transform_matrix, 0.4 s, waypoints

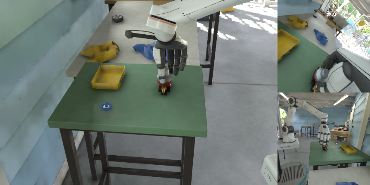R 414 -468 919, -2 2 -100, -35 -94 -1, 50, tips 22 31 177, 30 103 178, 6 101 178, -18 97 173, -40 99 155. Camera 602 472 1458, -8 -84 -54, -99 12 -4
matrix: 0.938 -0.347 -0.018 0.414 -0.346 -0.938 0.017 -0.468 -0.022 -0.010 -1.000 0.919; gripper: 0.050; thumb: 0.022 0.031 0.177; index: 0.030 0.103 0.178; middle: 0.006 0.101 0.178; ring: -0.018 0.097 0.173; little: -0.040 0.099 0.155

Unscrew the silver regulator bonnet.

matrix: 0.967 0.254 -0.008 0.413 0.254 -0.967 0.015 -0.466 -0.004 -0.017 -1.000 0.920; gripper: 0.035; thumb: 0.023 0.044 0.175; index: 0.029 0.094 0.177; middle: 0.006 0.097 0.177
